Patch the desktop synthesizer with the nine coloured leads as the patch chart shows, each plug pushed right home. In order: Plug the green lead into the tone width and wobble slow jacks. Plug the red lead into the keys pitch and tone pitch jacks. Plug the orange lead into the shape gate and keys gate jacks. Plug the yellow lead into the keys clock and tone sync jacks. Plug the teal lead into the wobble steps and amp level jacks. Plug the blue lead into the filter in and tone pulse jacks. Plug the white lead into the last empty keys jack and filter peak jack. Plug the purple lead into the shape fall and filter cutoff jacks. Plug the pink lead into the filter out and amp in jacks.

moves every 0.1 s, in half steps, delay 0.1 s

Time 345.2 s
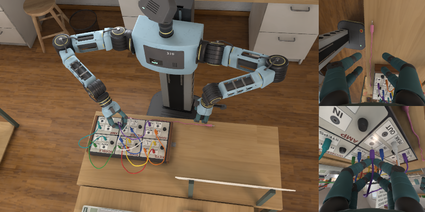C561 R433817398543574448579497561001t519493631i519510632m481507631r481495631e363772488 L528815409483598508489506401044t519530631i519470631m481470631r481530631e606766438

L560596503
L547582502
L536566503
L521540503
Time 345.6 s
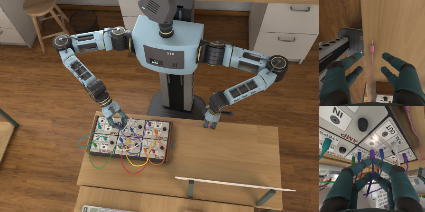C561 R433817398543574448579497561001t519493631i519510632m481507631r481495631e363772488 L539832409487599508487507401044t519530631i519470631m481470631r481530631e610776447

hold
L503506503
hold
L501500501
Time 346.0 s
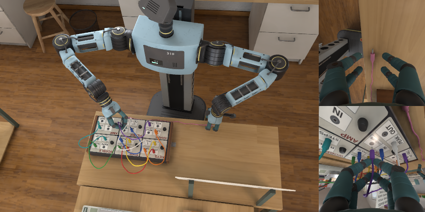C561 R433817398543574448579497561001t519493631i519510632m481507631r481495631e363772488 L541836409488599508487507401044t519530631i519470631m481470631r481530631e611778448

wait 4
R499500504
hold
hold
hold
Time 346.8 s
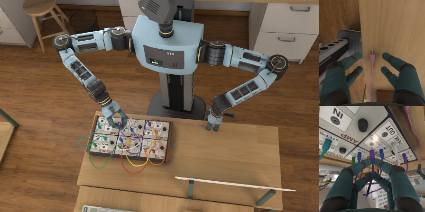C561 R433817399543574448579497561001t519493631i519510632m481507631r481495631e363772488 L541836409488599508487506401044t519530631i519470631m481470631r481530631e611778448

hold
R501504501502500504500
R503508500502500507500
R503512500
R503514500
hold
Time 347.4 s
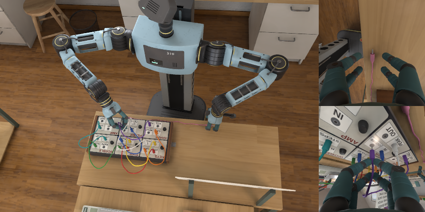C561 R433818398541576449579498561001t519493631i519510632m481507631r481495631e364772487 L541836409488599508487506401044t519530631i519470631m481470631r481530631e611778448

hold
hold
hold
hold
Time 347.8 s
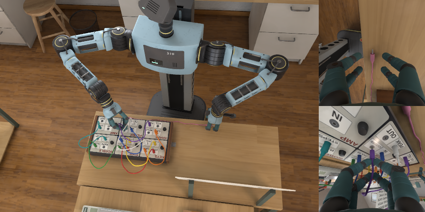C561 R433820398541576449579499561001t519493631i519510632m481507631r481495631e364772486 L541836409488599508487506401044t519530631i519470631m481470631r481530631e611778448

hold
R500500503 Lt500497500i500503500
Lt500497502i500502501
Li500502501
Lt500496501i500503501
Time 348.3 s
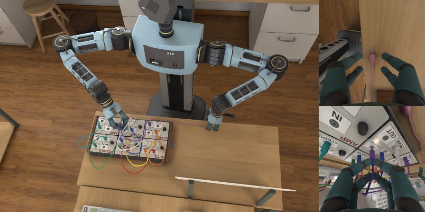C561 R433820398541576449579499561001t519493631i519510632m481507631r481495631e364772486 L541836409488599508487506401040t519528632i519472631m481470631r481530631e611778448

Lt500494500i500504500
Lt500493500i500504500
Lt500493500i500504500
Lt500493499i500504500
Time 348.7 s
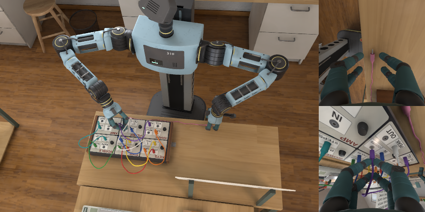C561 R433820399541576449579499561001t519493631i519510632m481507631r481495631e364772486 L541836409488599508487506401031t519522633i519475632m481470631r481530631e611778448

Lt500493499i500504500
Lt500493499i500504500
Lt500493499i500505500
Lt500493498i500505499
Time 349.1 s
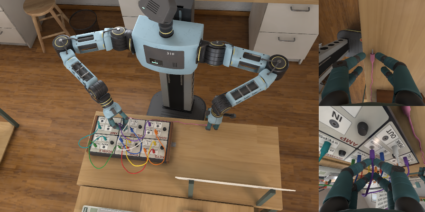C561 R433820399541576449579499561001t519493631i519510632m481507631r481495631e364772486 L541836409488599508487506401017t519513632i519480632m481470631r481530631e611778448

Lt500494498i500505499
Li500505499
R499504501 L500504503t500497501i500506500m500505500r500495500
R499510501 L502512504501500499500t500498501i500506500
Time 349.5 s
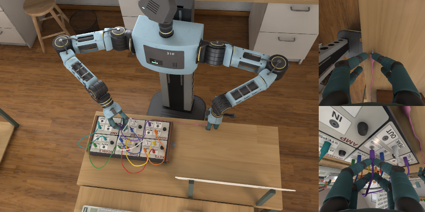C561 R433820399541576449579499561001t519493631i519510632m481507631r481495631e364772486 L541836409488599508487506401004t519506630i519485631m481470631r481530631e611778448

R501518501 L502522504i500505500m500505500r500495500
R501524501 L503528503i500506500m500506500r500495500
R501528501 L501528501i500506500m500506500r500495500
R500528500 L500524500m500506500r500495500
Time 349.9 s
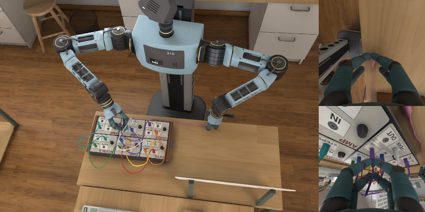C561 R434822398541576449579499561001t519493631i519510632m481507631r481495631e364773486 L541840410488599509487507401000t519505631i519491632m481476631r481524631e611777447

R500528500 L500516500m500506500r500495500
Li500504499m500506500r500495500
Lm500506500r500495500
Lm500506500r500495500
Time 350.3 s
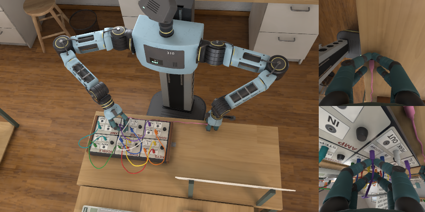C561 R434823398541575448579499561001t518493631i519510631m481507631r481495631e364773486 L541842410488599509487507401000t519505631i519494632m481482631r481519631e610777447

Lm500506500r500495500
L497500500m500506500r500495500
Lm500506500r500495500
Li500503499m500502499r500498499
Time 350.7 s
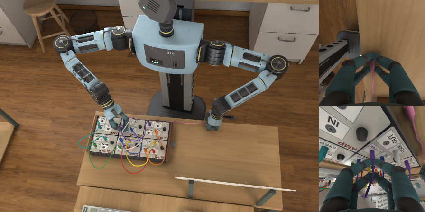C561 R434823399540576448579499561001t518493631i519510631m481507631r481495631e364773486 L541842410488599508487507401000t519505631i519495632m481489632r481514631e610777447

Lt500496498i500508497m500507497r500493497
Lt500493497i500512494m500511494r500488495
Lt500491496i500514493m500513494r500487494
Lt500494497i500510495m500508496r500492497
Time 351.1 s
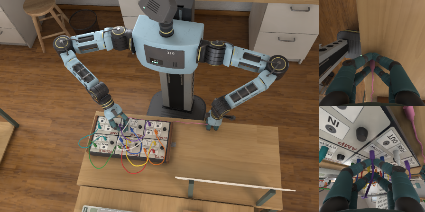C561 R434823399540576448579499561001t518493631i519510631m481507631r481495631e364773486 L541842410488599509487507401000t519505631i519496632m481492631r481511631e610777447

hold
hold
R500508500t501507497i500487494m500491495r500509495 L501482499i500511495
R499494504t501495500i500500498m500504499r500495499 L501462499
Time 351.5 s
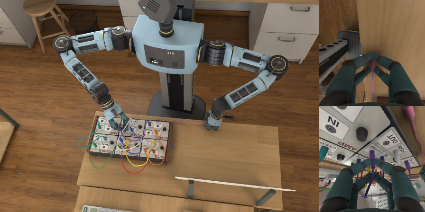C561 R434823399540576449579499561001t518493631i519510631m481507631r481495631e364773486 L541842410488599509487507401000t519504631i519496631m481492630r481511631e611778447

R493476510t501481501i500515500m500519501r500479501 L493440499500500503500
R487454518t500477501i500521501m500524501r500475501 L477426501500500506500t500494498i500510495m500507497r500493497
R479424529t500481500i500520501 L449414505501500511500t500494498i500511495m500508497r500492497
R473402538t500491500i500511500 L423410508501500514500t500492497i500512494m500509496r500490496
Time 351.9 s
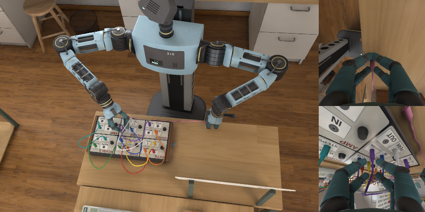C561 R432819400540576449579498561034t519474632i519524632m481524632r481477632e363772490 L539832409487599508488507401000t519505631i519496632m481492630r481511631e610776446

R473384538t500498499r500495499 L404408507501500520500t500491496i500514493m500511495r500489495
R476374532 L396408508502500521500i500515492m500512495r500488495
R483376525500496500500e502470518 L393406508501500523500
R492390520500492500500e502472507 L393406508501500523500
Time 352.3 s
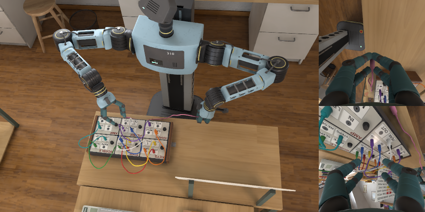C561 R428803405540576448580499560046t519469631i519531631m481531631r481470631e363771495 L526819410479597508487506401000t519505631i519494632m481492630r481511630e607769439

R498436523499484499500 L393406508501500523500
R503490530499472499500 L391406509503500524500
R503546538499462499500 L391406509501500525500
R504578547499456499500 L390406508501500525500
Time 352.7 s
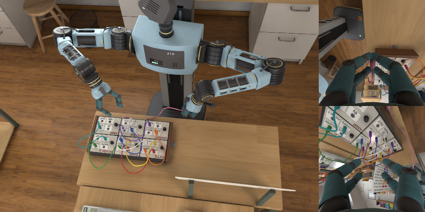C561 R428791409545575452573499568046t519469631i519531631m481531631r481469631e363769499 L507802411466594509487504401000t519505631i519494632m481492630r481511630e597756428

R504590547497456497500 L390406508501498525500
R503588544499458499500 L391404509501498525500
R505574537499466499500 L391404509500500524500
R504556528499474501500 L393406508500500524500
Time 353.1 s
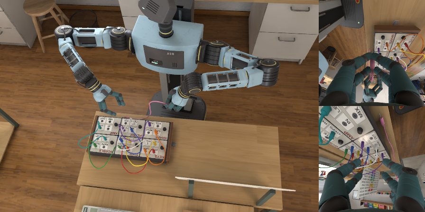C561 R428805416557574464554499584046t519469631i519531631m481531631r481469631e363773504 L489787412455589509487503401000t519505631i519494632m481492630r481511630e586748422

R502534518499484501500 L393406508500500524500
R502516510 L393406508501498525500
L394404509501498525500e424456485
L396404508501498523500e423458489
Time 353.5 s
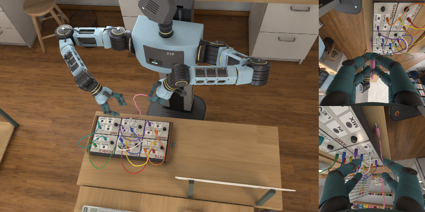C561 R429811419559574469546500589046t519469631i519531631m481531631r481469631e363774505 L471771413445583509487502401000t519505631i519494632m481492630r481511630e574740418

L407398507500500521500e426460495
L421394507499500518500e432464500
L444384505501500514500e441464508
L466380504501500511500
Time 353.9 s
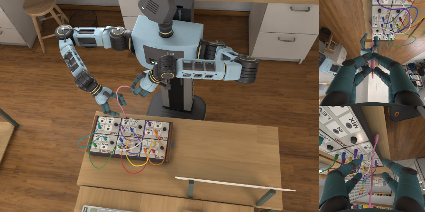C561 R428811419559574469546500589046t519469631i519531631m481531631r481469631e363774505 L456755413437577509487500401000t519505631i519494632m481492630r481511630e562734418

L483386504
L494398503
L499418501
L501438501
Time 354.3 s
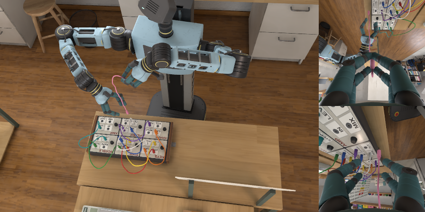C561 R429811419559574469546500589046t519469631i519531631m481531631r481469631e363774505 L452738414434575509487500401000t519505631i519494632m481492630r481511630e557730420

L501462501
hold
hold
hold
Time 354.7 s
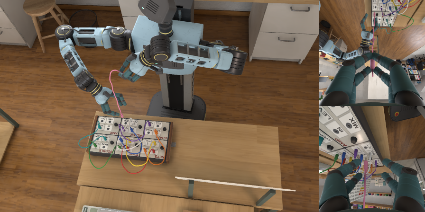C561 R428811419559574469546500589046t519469631i519531631m481531631r481469631e363774505 L452730413434575509487500401000t519505631i519494632m481492630r481511630e554727421

hold
hold
hold
L504500501
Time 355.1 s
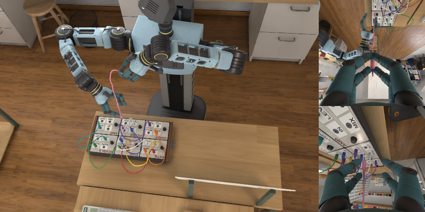C561 R429811419559574469546500589046t519469631i519531631m481531631r481469631e363774505 L452730413434574509487500401000t519505631i519494632m481492630r481511630e554727421

R504498501 L507498501
hold
hold
hold
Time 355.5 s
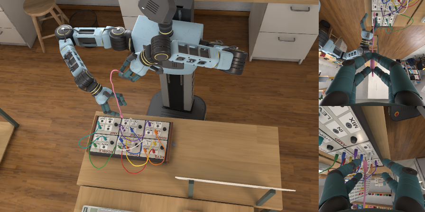C561 R429811419559574469546500589046t519469631i519531631m481531631r481469631e363774505 L452730413434574509487500401000t519505631i519494632m481492630r481511630e554727421

L503500503
hold
hold
hold
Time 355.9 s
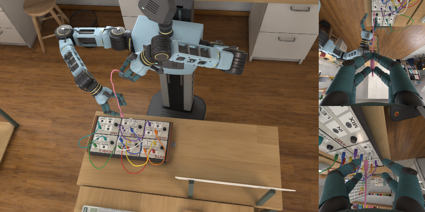C561 R429811419559574469546500589046t519469631i519531631m481531631r481469631e363774505 L452730413434574509487500401000t519505631i519494632m481492630r481511630e554727421

hold
hold
hold
hold
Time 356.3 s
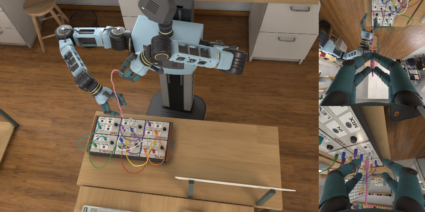C561 R429811419559574469546500589046t519469631i519531631m481531631r481469631e363774505 L452730413434574509487500401000t519505631i519494632m481492630r481511630e554727421

hold
hold
hold
hold
